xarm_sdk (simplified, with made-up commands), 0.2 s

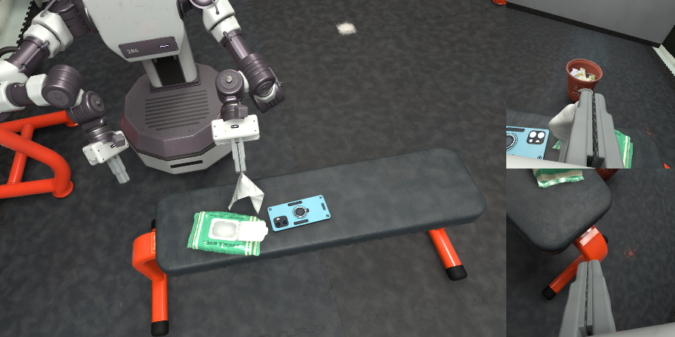R 575 -95 510, 60 19 -78, 75 -45 48, 0. L 686 229 632, 95 -4 -31, -4 -100 0, 2. Camera 1094 235 1301, -53 3 -85, 16 98 -7
right.set_servo_cartesian([574.8, -94.8, 510.4, 148.4, -24.4, 73.3])
right.set_gripper_position(0)
left.set_servo_cartesian([685.9, 229.0, 632.4, -179.5, -71.7, -2.9])
left.set_gripper_position(13)

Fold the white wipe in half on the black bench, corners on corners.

right.set_servo_cartesian([574.8, -94.9, 510.2, 148.4, -24.4, 73.3])
left.set_servo_cartesian([673.4, 259.2, 629.3, -179.9, -72.4, 3.9])
left.set_gripper_position(8)
